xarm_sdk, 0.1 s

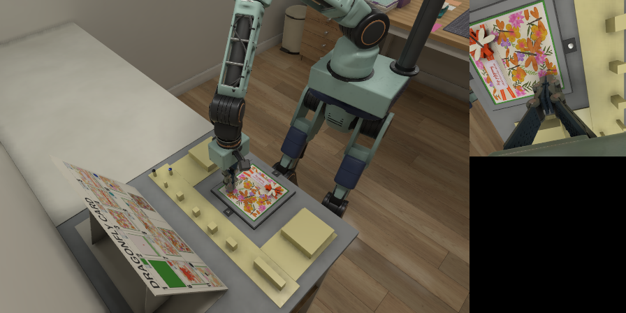R 535 -85 33, -1 0 -100, 99 -12 -1, 0. Base. Camera 967 293 778, -52 -43 -74, -64 77 0
arm.set_servo_cartesian([534.8, -84.8, 33.3, -179.7, -0.2, 83.4])
arm.set_gripper_position(0)
base.move(0.0, 0.0, 0.0)

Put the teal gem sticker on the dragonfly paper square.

arm.set_servo_cartesian([535.0, -84.3, 28.3, -179.7, -0.2, 83.4])
base.move(-0.1, 0.0, 0.0)
